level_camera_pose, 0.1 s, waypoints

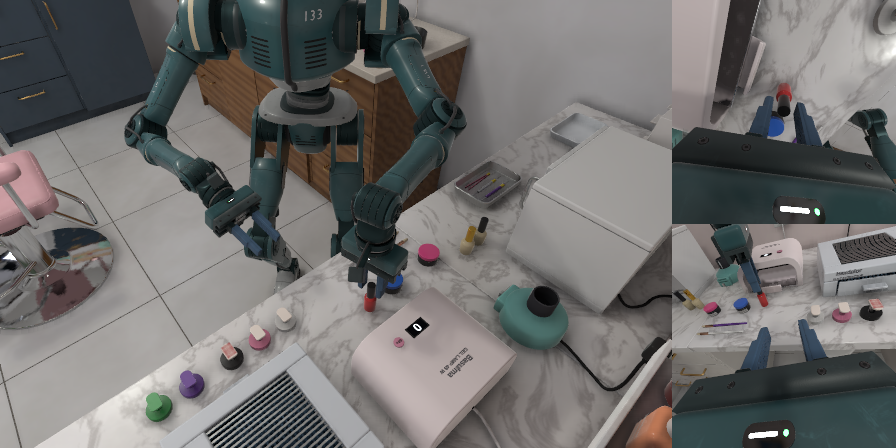R -149 611 564, 72 35 -60, -64 0 -77, 40. L 62 642 475, 1 100 0, -80 0 60, 30. Camera 714, -1 71 71, 100 1 0
R463653391572535440436500423040 L515660369501600500420500560030

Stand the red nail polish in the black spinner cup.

R455651393572534440436500423040 L516661369497600494415501552030
